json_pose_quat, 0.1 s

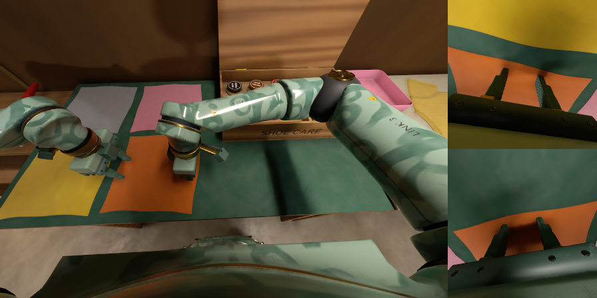R 385 89 775, 0 10 -99, -100 6 1, 50. L 399 298 774, -1 -9 -100, 100 -6 0, 50. Base. Head -3 60. Camera 205 -3 1197, 50 -2 -87, -5 -100 0
{"right": {"position": [0.385, 0.089, 0.775], "rotation": [0.035, -0.685, 0.726, 0.039], "gripper": 0.050}, "left": {"position": [0.399, 0.298, 0.774], "rotation": [0.030, 0.728, 0.685, -0.034], "gripper": 0.050}, "base": [0.000, 0.000, 0.000], "head": [-0.046, 1.049]}

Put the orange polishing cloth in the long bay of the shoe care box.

{"right": {"position": [0.385, 0.089, 0.771], "rotation": [0.034, -0.685, 0.726, 0.040]}, "left": {"position": [0.400, 0.297, 0.771], "rotation": [0.030, 0.728, 0.684, -0.036]}, "base": [0.000, 0.000, -0.001], "head": [-0.046, 1.047]}
